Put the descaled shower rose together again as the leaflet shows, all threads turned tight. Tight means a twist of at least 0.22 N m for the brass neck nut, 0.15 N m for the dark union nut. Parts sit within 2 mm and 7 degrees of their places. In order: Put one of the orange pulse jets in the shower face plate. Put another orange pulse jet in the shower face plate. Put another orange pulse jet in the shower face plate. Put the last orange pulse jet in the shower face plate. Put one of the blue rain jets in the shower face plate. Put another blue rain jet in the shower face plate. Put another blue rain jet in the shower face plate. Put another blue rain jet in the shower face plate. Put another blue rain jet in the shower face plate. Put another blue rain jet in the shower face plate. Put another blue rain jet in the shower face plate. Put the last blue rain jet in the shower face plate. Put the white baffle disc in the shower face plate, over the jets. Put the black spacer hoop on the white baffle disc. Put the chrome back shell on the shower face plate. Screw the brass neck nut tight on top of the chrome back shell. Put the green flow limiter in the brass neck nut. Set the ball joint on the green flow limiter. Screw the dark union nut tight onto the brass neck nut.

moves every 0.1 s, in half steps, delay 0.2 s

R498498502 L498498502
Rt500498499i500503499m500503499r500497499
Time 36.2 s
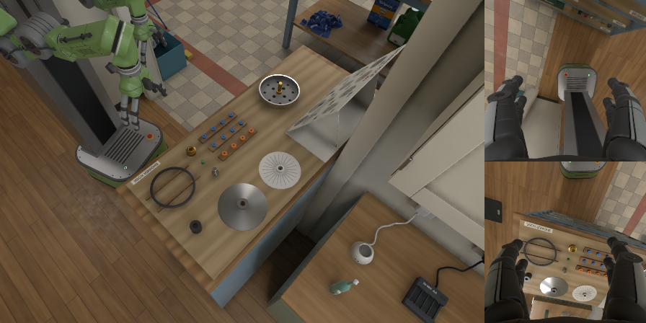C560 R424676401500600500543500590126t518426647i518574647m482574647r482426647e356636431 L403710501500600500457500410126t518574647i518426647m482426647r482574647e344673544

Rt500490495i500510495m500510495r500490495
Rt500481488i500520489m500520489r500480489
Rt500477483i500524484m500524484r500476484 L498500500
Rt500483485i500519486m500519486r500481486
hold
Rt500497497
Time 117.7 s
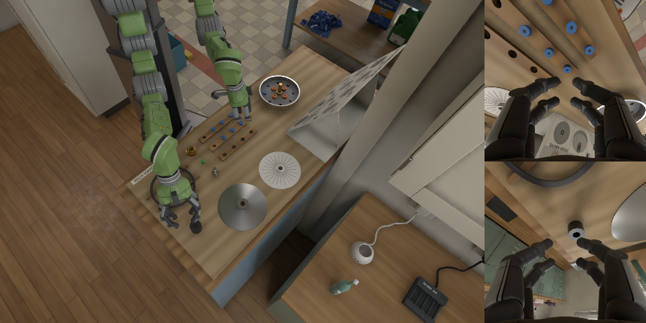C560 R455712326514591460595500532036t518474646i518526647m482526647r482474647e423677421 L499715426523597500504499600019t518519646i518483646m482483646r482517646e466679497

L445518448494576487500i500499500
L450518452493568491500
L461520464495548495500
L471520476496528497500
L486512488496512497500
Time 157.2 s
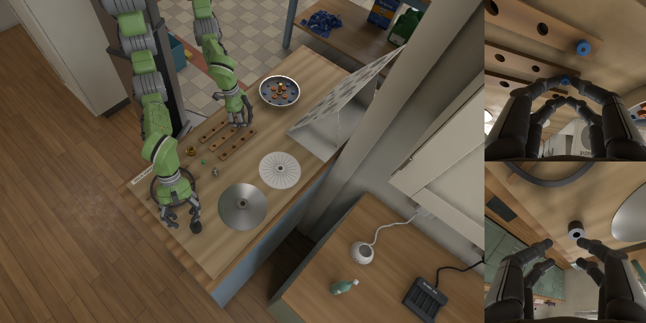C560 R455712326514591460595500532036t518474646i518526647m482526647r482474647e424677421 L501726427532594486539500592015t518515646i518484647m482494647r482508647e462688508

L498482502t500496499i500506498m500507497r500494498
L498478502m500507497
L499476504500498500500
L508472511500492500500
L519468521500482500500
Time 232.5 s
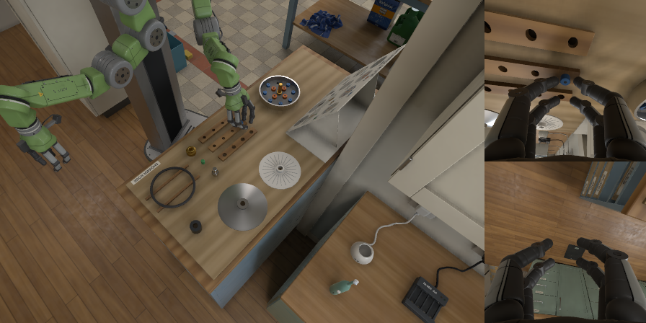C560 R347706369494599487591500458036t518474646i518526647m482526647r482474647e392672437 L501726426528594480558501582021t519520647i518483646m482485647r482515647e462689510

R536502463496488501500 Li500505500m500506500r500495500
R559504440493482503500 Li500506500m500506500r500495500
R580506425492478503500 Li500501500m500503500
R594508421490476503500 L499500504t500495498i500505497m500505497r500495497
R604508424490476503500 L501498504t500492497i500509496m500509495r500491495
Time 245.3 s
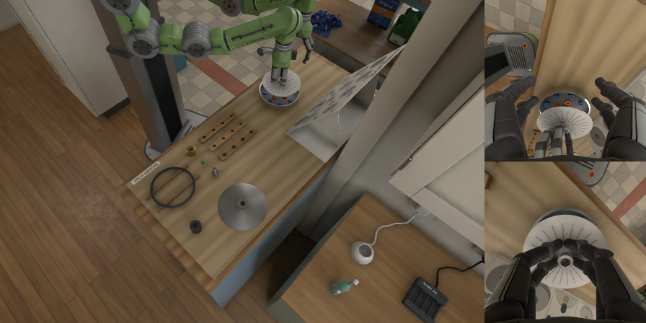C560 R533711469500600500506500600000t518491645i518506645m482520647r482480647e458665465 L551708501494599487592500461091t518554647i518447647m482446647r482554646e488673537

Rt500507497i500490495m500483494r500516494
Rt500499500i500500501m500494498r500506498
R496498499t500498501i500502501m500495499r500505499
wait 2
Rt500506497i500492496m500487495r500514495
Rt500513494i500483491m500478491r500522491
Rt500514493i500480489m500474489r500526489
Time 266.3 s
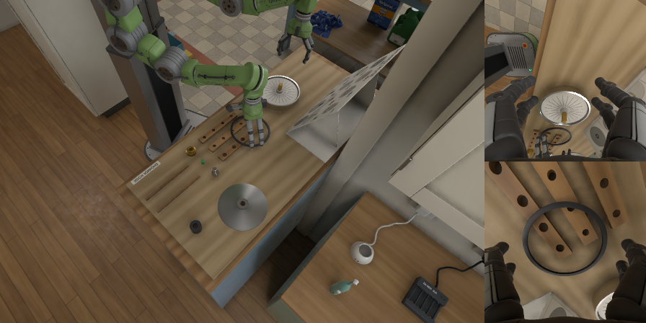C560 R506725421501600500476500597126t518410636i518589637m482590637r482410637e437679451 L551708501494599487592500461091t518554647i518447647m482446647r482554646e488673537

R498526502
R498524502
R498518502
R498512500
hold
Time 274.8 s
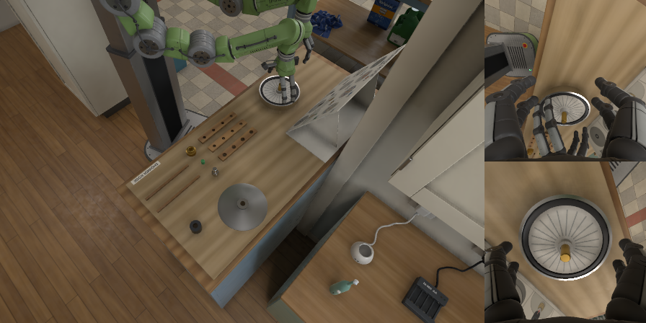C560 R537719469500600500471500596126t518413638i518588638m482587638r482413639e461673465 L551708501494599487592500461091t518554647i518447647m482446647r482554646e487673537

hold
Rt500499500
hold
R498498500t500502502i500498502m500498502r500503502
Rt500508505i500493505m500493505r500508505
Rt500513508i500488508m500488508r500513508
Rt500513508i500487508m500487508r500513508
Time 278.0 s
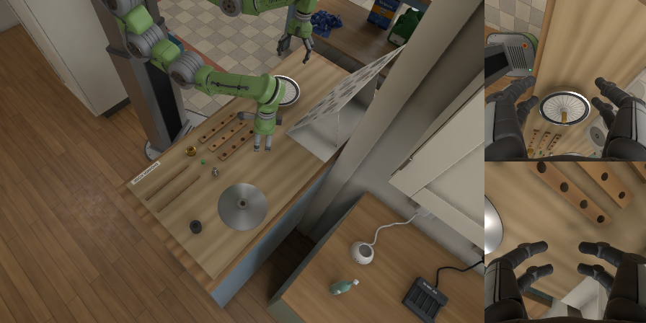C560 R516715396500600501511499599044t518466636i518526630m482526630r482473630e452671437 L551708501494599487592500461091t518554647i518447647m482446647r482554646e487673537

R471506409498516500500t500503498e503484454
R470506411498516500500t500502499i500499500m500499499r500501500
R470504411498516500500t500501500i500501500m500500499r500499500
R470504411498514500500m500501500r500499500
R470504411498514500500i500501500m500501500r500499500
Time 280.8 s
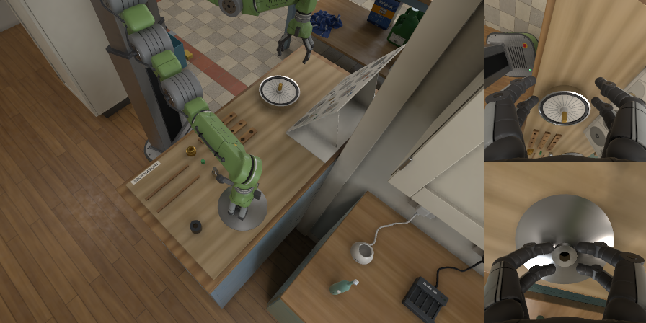C560 R500730344500600500539500592030t518477631i518523630m482523630r482478630e453660405 L551708501494599487592500461091t518554647i518447647m482446647r482554646e487673537

Rt500503500i500495500m500496500r500505500
Rt500504500i500495500m500496500r500505500
Rt500504500i500501500m500496501r500499500
Rt500504500i500501500m500496501r500499500
Rt500501499i500496498m500498499r500504498
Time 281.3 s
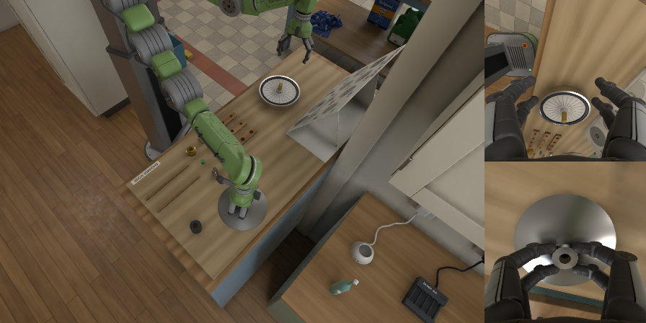C560 R500731344500600500539500592021t518481631i518518631m482518630r482483631e453661405 L551708501494599487592500461091t518554647i518447647m482446647r482554646e487673537

Rt500505497i500488495m500491495r500511495
Rt500509494i500483491m500485491r500517491
R498496502t500510493i500482490m500484490r500518490
R498486502t500510494
R497474504
R500458512i500482491r500517491
R505448523500496500500
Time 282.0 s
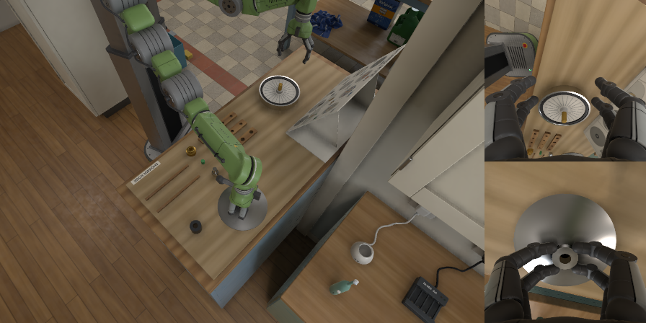C560 R500730344500600500539500592020t519482631i518518631m482517631r482483631e453661405 L551708501494599487592500461091t518554647i518447647m482446647r482554646e487673537

R513454550500490500500
R521466580500486500500
R527478607500484500500
R533482620500480500500
R535486624502476500500
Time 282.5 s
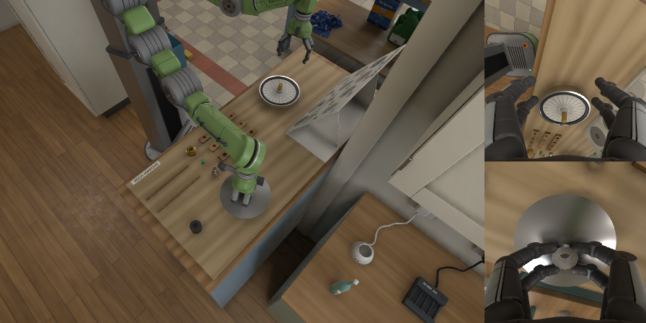C560 R502720353500600500534500594020t519482631i518517631m482517631r482483631e452664412 L551708501494599487592500461091t518554647i518447647m482446647r482554646e487673537

R537486624502476502500
R535486624502474502500
R535486624502472500500
R535486624502472500500
R535486624500472500500
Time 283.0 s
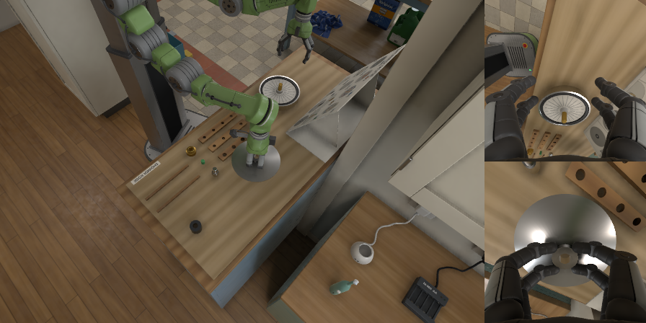C560 R512716384500600500514500599020t519482631i518517631m482517631r482483631e451671430 L551708501494599487592500461091t518554647i518447647m482446647r482554646e487673537

R535486624500472500500
R535486624502472500500
R535486622502472500500
R533486622502472500500
R533486622502474500500
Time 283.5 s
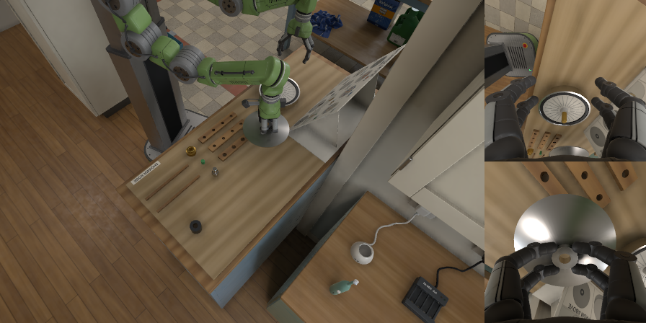C560 R521713416500600499489501599020t519482631i518517631m482517631r482483631e452672445 L551708501494599487592500461091t518554647i518447647m482446647r482554646e487673537

R533486620502476500500
R533486620502476500500
R532486618500478498500
R529488607500482498500
R523492590502488498500t500510493m500484489
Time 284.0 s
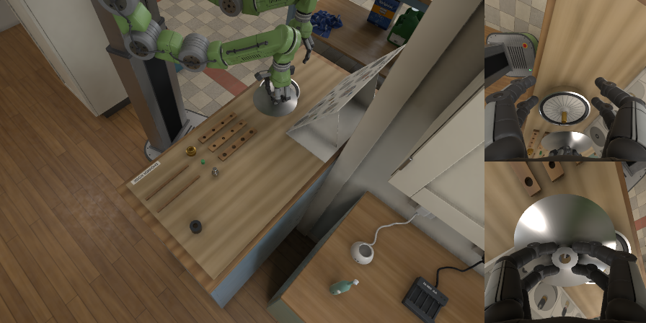C560 R531710448500600500465500594020t519482631i518517631m482517631r482483631e457670457 L551708501494599487592500461091t518554647i518447647m482446647r482554646e487673537

R516506559502492500500
R508520531502494500500
R501516510
hold
hold
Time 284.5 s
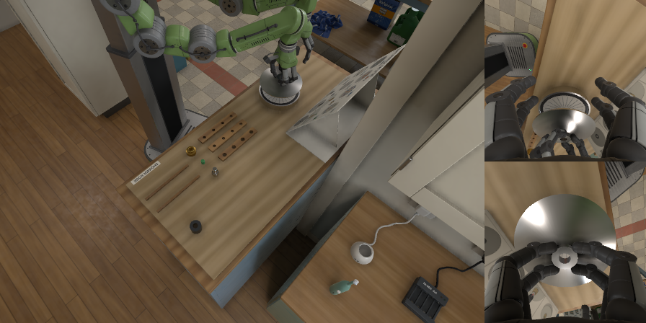C560 R537711469499600500455500589019t519482631i518517631m482516630r482483631e462669465 L551708501494599487592500461091t518554647i518447647m482446647r482554646e487673537

hold
hold
hold
Re496488499
R496498497
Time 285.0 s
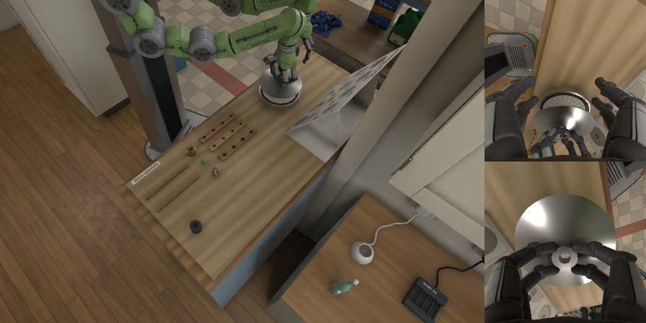C560 R537712469500600500455500589019t519482631i518517631m482516630r482483631e462670465 L551708501494599487592500461091t518554647i518447647m482446647r482554646e487673537

hold
R496498497r501517492
hold
hold
R500506500496500501500
R502516500493500503500
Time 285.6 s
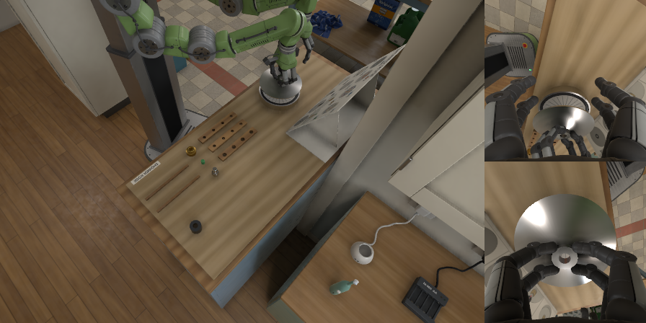C560 R537712469500600500455499589019t519482631i518517631m482516630r482483631e462669465 L551708501494599487592500461091t518554647i518447647m482446647r482554646e487673537

R500520502
R498518502
R496514499
R496510499
R496510499
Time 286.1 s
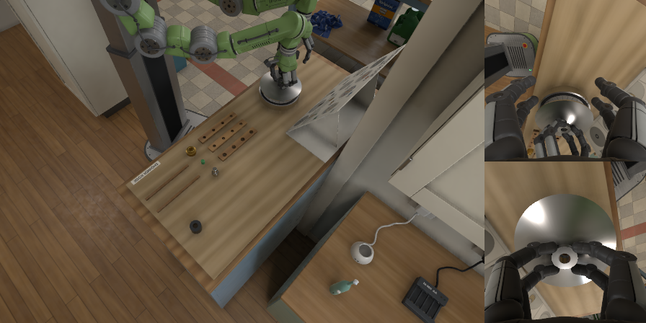C560 R537716469498600498455501589019t519482631i518517631m482516630r482483631e463670466 L551708501494599487592500461091t518554647i518447647m482446647r482554646e487673537

R496512499
R498514500
R498514500
R498512500
R496510499
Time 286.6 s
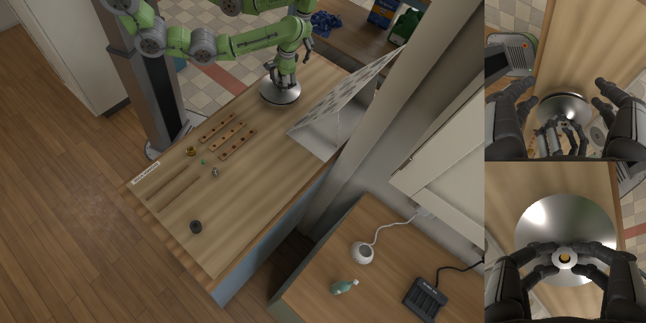C560 R537720469498600498455501589019t519482631i518517631m482516630r482483631e462672466 L551708501494599487592500461091t518554647i518447647m482446647r482554646e487673537

R496508499
R496506499
R498502500
Ri501483491m501484489r501516492
hold
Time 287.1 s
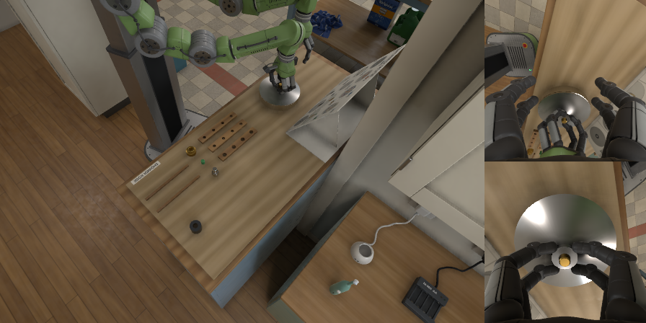C560 R537723469498600498455501589019t519482631i518517631m482516630r482483631e462674466 L551708501494599487592500461091t518554647i518447647m482446647r482554646e487673537

hold
Rt499505497i501491496m501491495r501509497
Rt499500500i500499500m500499500r500501500
Rt500499500i500501500m500501500r500499500
R496496499t500498500i500502500m500502500r500498500
R496486499t500498500i500503500m500503500r500497500
R496474497t500497500i500503500m500503500r500497500
R491464493t500492500i500508500m500509500r500491500
R482462483500496500500
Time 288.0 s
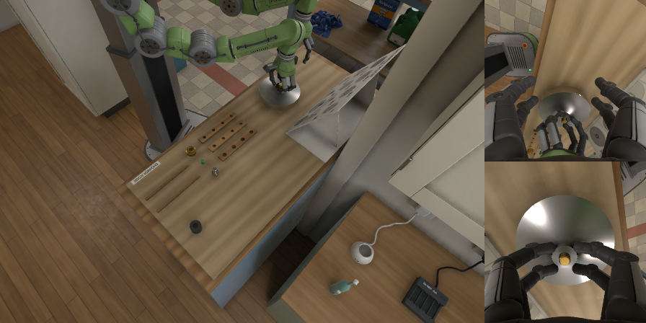C560 R537721469498600498455501589024t519479631i518520631m482518630r482481631e462673466 L551708501494599487592500461091t518554647i518447647m482446647r482554646e487673537

R465476461500490500500t500496500
R446494438500484500500t500499499m500503500r500498499
R429506419502478500500
R420508410500472500500
R417510405500466502500
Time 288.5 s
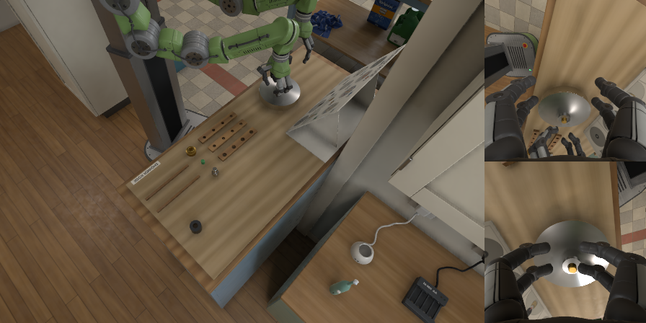C560 R529716459499600498447501585039t519472631i518527631m482527631r482473631e456672462 L551708501494599487592500461091t518554647i518447647m482446647r482554646e487673537

R415512405500462502500
R415512405500462502500
R417512405500460500500
R417510405500458500500
R414510407500458502500
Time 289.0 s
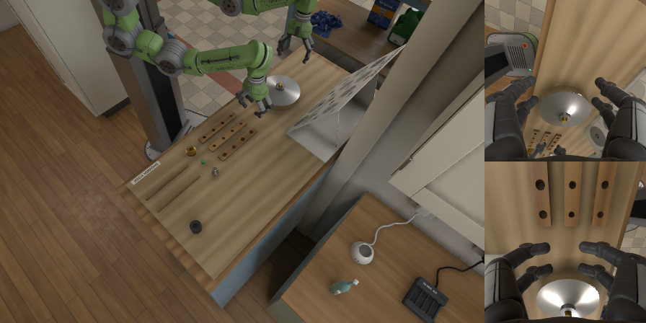C560 R507718434500600499423501564039t519472630i518527631m482527631r482473630e437676456 L551708501494599487592500461091t518554647i518447647m482446647r482554646e488673537

R412510409500458502500
R410512408498458502500
R408512412498460500500
R407512416500462500500
R403510419500464502500e479502495
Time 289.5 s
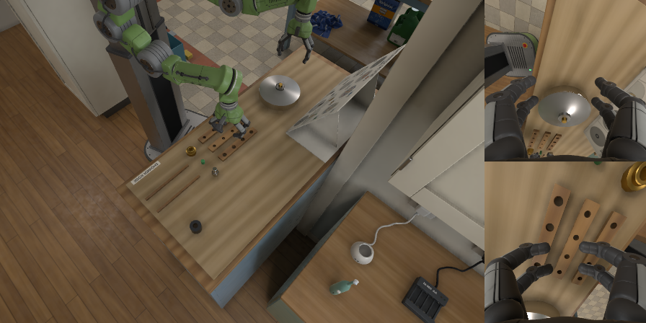C560 R485721410501600500405501531039t519472630i518527631m482527631r482473630e423675454 L551708501494599487592500461091t518554647i518447647m482446647r482554646e488673537

R400510425498468502500
R404510438498472502500
R414512449500478502500e486506498
R440520467500486502500e492516497 Le502500498
R466524483498492502500
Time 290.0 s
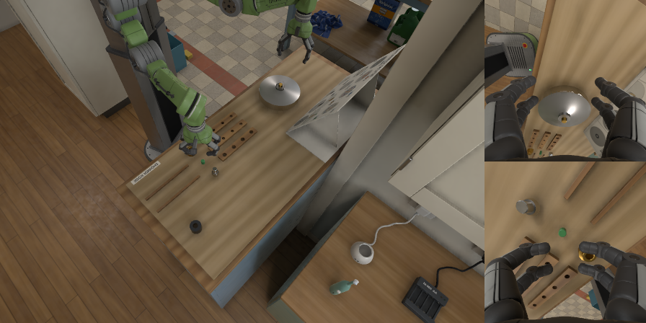C560 R460724391501600500400501502039t519472630i518527631m482527631r482473630e416675453 L551708501494599487592500461091t518554647i518447647m482446647r482554646e488673537

R485516494
R494508499
hold
hold
hold
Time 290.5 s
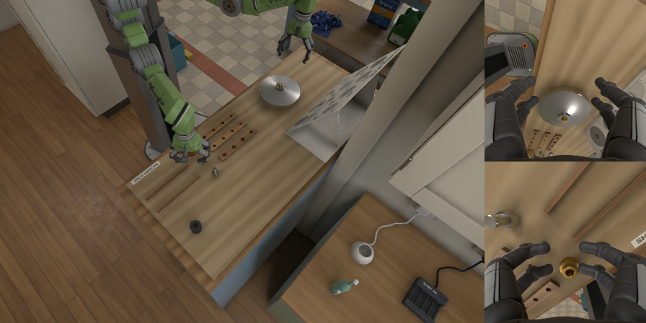C560 R454728387500600500400500497039t519472630i518527631m482527631r482473630e415677453 L551708501494599487592500461091t518554647i518447647m482446647r482554646e488673537

hold
hold
R499498504
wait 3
L498498500
L501498494 B498503500
L502500486 B496506500
L502498484 B494508500
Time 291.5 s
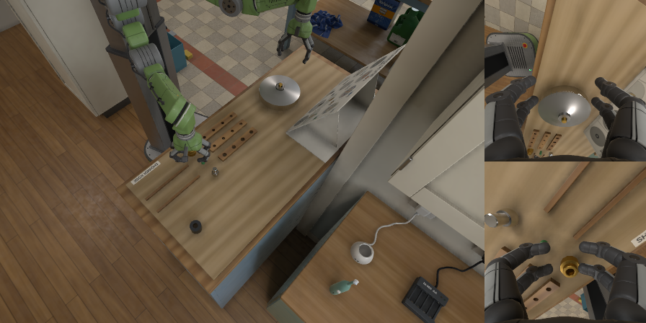C560 R454728387500600500400500497039t519472630i518527631m482527631r482473630e415677454 L551708501494599487592500461091t518554647i518447647m482446647r482554646e488673537

L502498484 B493510500
R497498504 L505498480 B492511500
L505498479 B492511500
L505498480 B493509500
L502500484 B495507500
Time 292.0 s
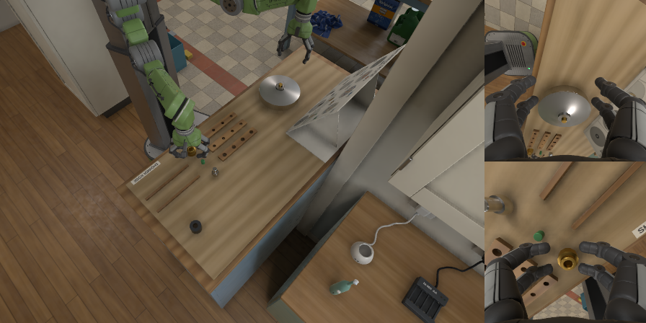C560 R452728393500600500400500497039t519472630i518527631m482527631r482473630e414677459 L551708501494599487592500461091t518554647i518447647m482446647r482554646e489673539

L501498490 B497504500
hold
L498498498
hold
hold
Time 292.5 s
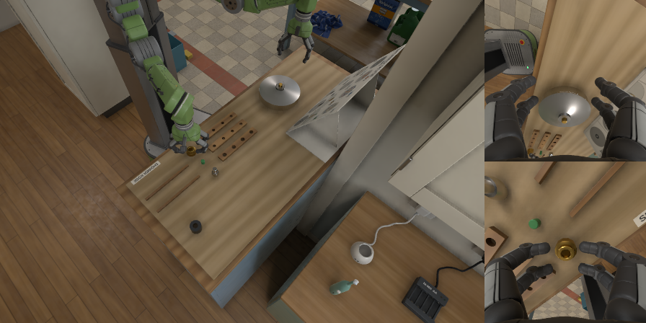C560 R452728397500600500400500497039t519472630i518527631m482527631r482473630e413677462 L551708502494599487592500461091t518554647i518447647m482446647r482554646e490673541

hold
hold
R497510504t500506500i500495499m500496500r500504500 L495506495496500501500t500494500i500503500m500504500r500496500
R498520502t500507500i500494499m500495500r500505500 L490514484492500503500t500488500i500509500m500509500r500490500
R498526502m500495500 L487520478487500506500t500487500i500512500m500512500r500487500e498516502
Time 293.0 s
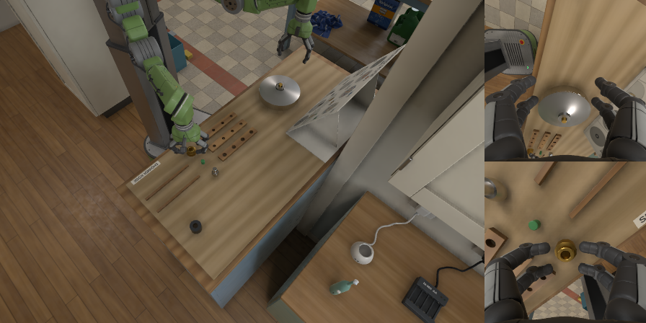C560 R451728396500600500400500497039t519472630i518527631m482527631r482473630e413677462 L551708501494599487592500461091t518554647i518447647m482446647r482554646e490673541

R498524502i500495500m500495500r500505500e500506500 L486522474483500508500t500492500i500512500m500512500r500488500e497518506
R497516504i500495500m500495500r500505500e500506502 L485522476481500507500i500512500m500512500r500488500e499510504
Rt500501500i500495500m500495500r500505500 L487522480483500506500t500498500i500512500m500512500r500488500
Rt500502500i500495500m500495500r500505500 L490520484485500506500t500495500i500512500m500512500r500488500
Rt500503500i500501500m500495500r500502500 L492522489487500506500t500490500i500512500m500512500r500488500
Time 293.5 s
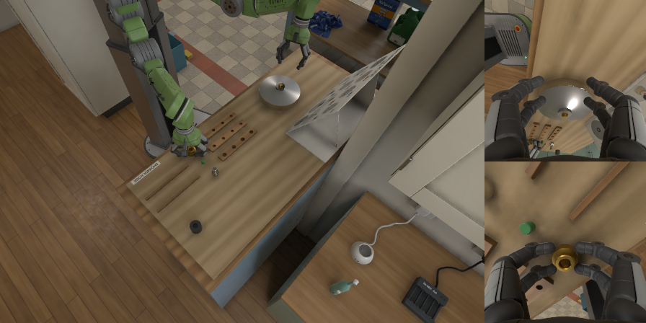C560 R451734397500600500400500497024t519479630i518520630m482520631r482480630e413680463 L548713495489596475592500460063t518540647i518461647m482461647r482538646e489677542

R500498500t500499500i500501500m500495500r500499500 L493522491487500504500t500488500i500506500m500505500r500495500
Rt500501499i500495498m500497498r500504498 L493526493487500504500t500488500i500505500m500505500r500495500
Rt500506497i500486494m500490494r500512494 L495528495490500503500t500494499i500510498m500510498r500490498
R498496502t500510495i500484492m500487492r500516492 L496526497494500501500t500498500i500502500m500502500r500498500
R498488502m500488493 L496522499t500494498i500506498m500506498r500494498
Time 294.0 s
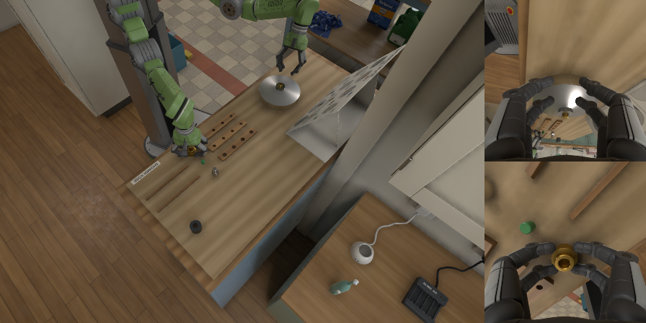C560 R451734397500600500400500497022t519480630i518518631m482515631r482482631e413680463 L546719491484592464592500460036t518527647i518475647m482474647r482525647e488682544

R500476502r500514493 L498516502t500499500i500497501m500497501r500503501
R508460503500496500500i500484491 L498508502r500503501
R519452507500490500500 L500504502
R549456513500480500500t499511494i500483491r500514493 Lm500496501r500505501
R576468521500472500500t499512493i500481489m500486492r500516491 Lm500496501r500505502
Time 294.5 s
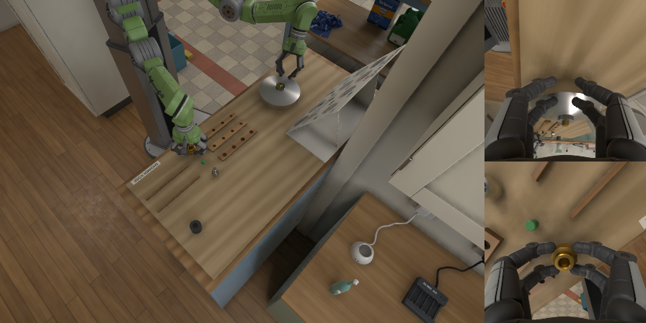C560 R452730397500600500400500496021t519480631i518518631m482514630r482484630e413678463 L546724490484591461592500460028t518523646i518478647m482480646r482519645e487684545

R595480528500466500500t500513492i500479487m500484491r500518490 Lm500495501r500505502
R600486533500462500500t500514491i500478486m500483490r500518489 Lr500505502
R600486547500456500500r500518490 Lr500506502
R598486563500452498500m500485491r500517490 Lm500496502
R596484576500446498500 Lr500507502
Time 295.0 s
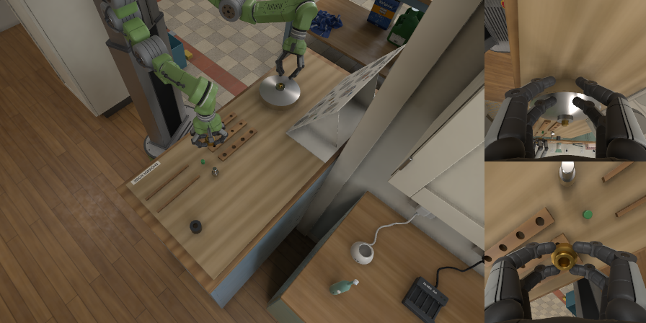C560 R472722402500600500405499470022t519480631i518518631m482513629r482485630e420674458 L546724490484591461592499460030t518523646i518477647m482478646r482521646e487684545

R593484584500442498500
R590484590500442498500
R586484591502442498500 Lm500496501
R583484595502440498500i500477485m500486492r500516491 Lr500506501
R581484597500440498500
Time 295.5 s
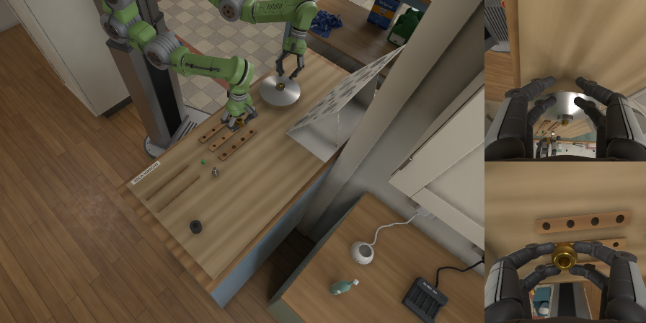C560 R497719422499600499430499429023t518479631i518518632m482512629r482486630e431670459 L546724490484591461592499460030t518523646i518477647m482478647r482523647e487684545

R581484599500444498500 Lm500496501
R579482598502446498500
R579484598502448498500 Lr500503501
R577484596500454498500 Lm500496501
R571488585500462498500
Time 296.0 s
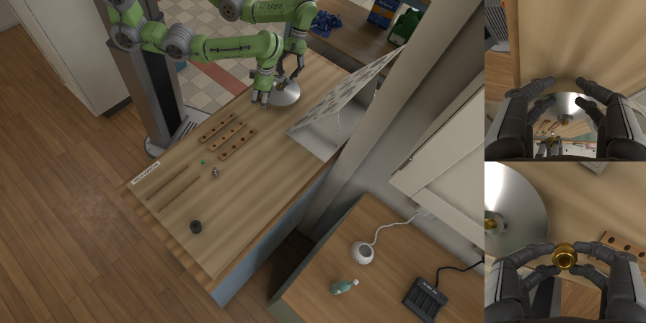C560 R519715447499600499475499403023t518479631i518519632m482512629r482486630e445665463 L546724490484591461592499460030t518523646i518477647m482477647r482525647e487684545

R558492571502470498500
R540508548502480498500t500515490i500477484m500487493r500515492 Lr500502501
R521520525500488498500
R507518509 Lr500501501
hold
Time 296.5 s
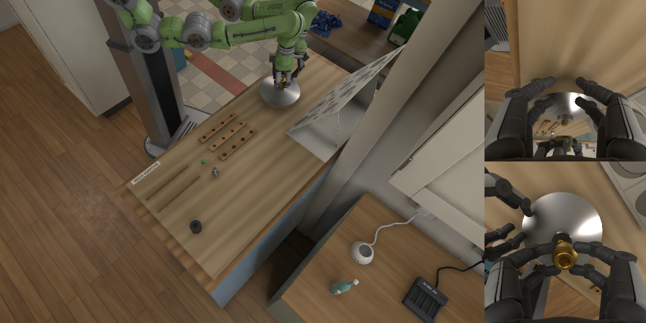C560 R536713468499600499507500400023t518479631i518519632m482512629r482486630e459660470 L546724490484591461592499460030t518523646i518477647m482477647r482525647e487684545

Lr500501501
R498498500
R498500500 Lr500500501
R496504497
R493510493
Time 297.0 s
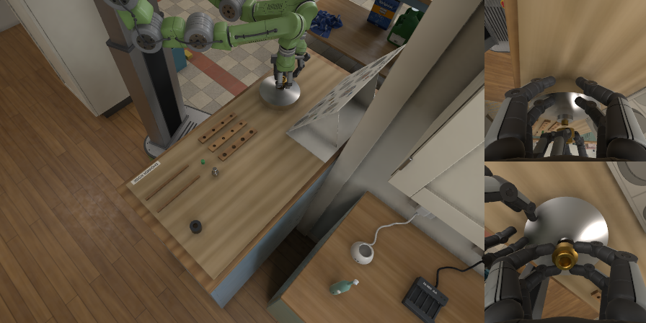C560 R537716469500600499509499400024t517479631i518519632m482513630r482486630e460661471 L546724490484591461592499460030t518523646i518477647m482476647r482525647e487684545

R493510493t501516490r499514493 Lm500498501r500499501
R496508497 L494506501502500502500
R498508500
R498508500500504498500 Lm500499501
R498504500500530498500i499476483m499488494r499513492 L496506499m500501500r500498500
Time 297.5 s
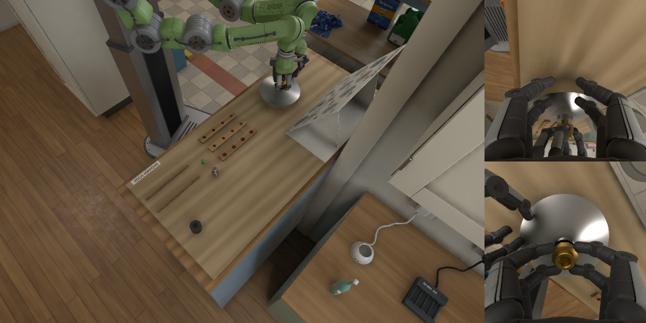C560 R536718468500600500509500400024t518479631i518519632m482512630r482487630e459662470 L546724490484590461592499460030t518523646i518477647m482475647r482524647e487684545

R498502500500562500500
R500502500502590502500
R500502502502606500500 Lm500502500r500497500
R500502502500614500500 Lm500502499
R500502500500616500500
